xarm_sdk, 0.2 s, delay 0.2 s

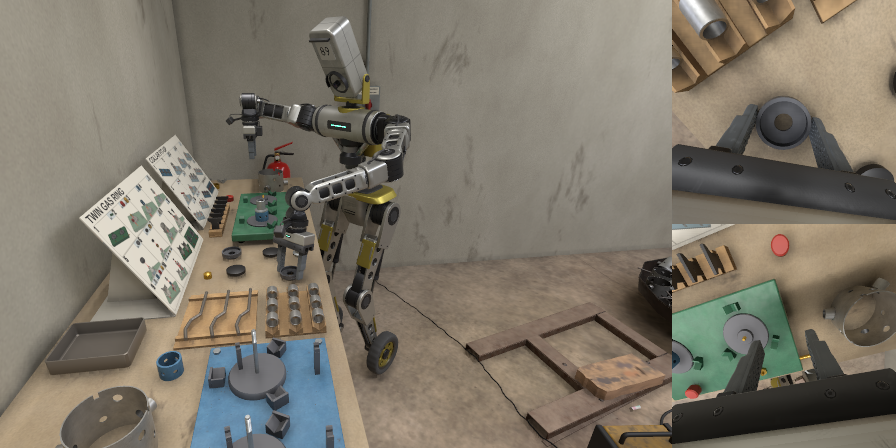R 289 -310 205, 0 0 -100, -70 -72 0, 49. L 614 255 19, 21 1 -98, 8 -100 0, 61. Base. Camera 1240 966 571, -69 -60 -40, -66 75 1
right.set_servo_cartesian([289.3, -309.9, 205.1, 180.0, -0.2, -44.3])
right.set_gripper_position(381)
left.set_servo_cartesian([613.9, 254.9, 19.2, 179.8, -12.2, 4.7])
left.set_gripper_position(472)
base.move(0.0, 0.0, 0.0)

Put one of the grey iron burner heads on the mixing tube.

left.set_servo_cartesian([613.9, 255.0, 27.2, 179.8, -12.2, 4.7])
left.set_gripper_position(375)
